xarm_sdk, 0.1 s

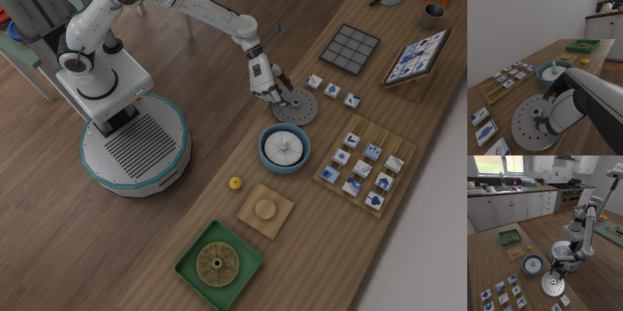R 654 504 74, 56 42 -71, 60 -80 0, 34, tips 22 27 177, 22 105 178, 9 61 106, -14 57 94, -30 55 85. Camera 1050 -104 1092, -32 25 -91, 68 74 -3
arm.set_servo_cartesian([653.8, 503.7, 73.6, -179.9, -44.4, 36.7])
arm.set_gripper_position(214)
arm.move_thumb(21.6, 27.5, 176.6)
arm.move_index(21.8, 105.0, 178.2)
arm.move_middle(9.2, 61.3, 105.5)
arm.move_ring(-13.7, 56.9, 93.7)
arm.move_little(-30.1, 55.3, 84.6)

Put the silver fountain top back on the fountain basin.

arm.set_servo_cartesian([660.0, 508.4, 61.4, -179.9, -44.4, 36.7])
arm.set_gripper_position(169)
arm.move_thumb(21.6, 32.5, 176.6)
arm.move_index(21.8, 100.0, 178.2)
arm.move_middle(9.1, 61.4, 105.7)
arm.move_ring(-14.1, 57.0, 93.6)
arm.move_little(-29.9, 55.7, 84.2)
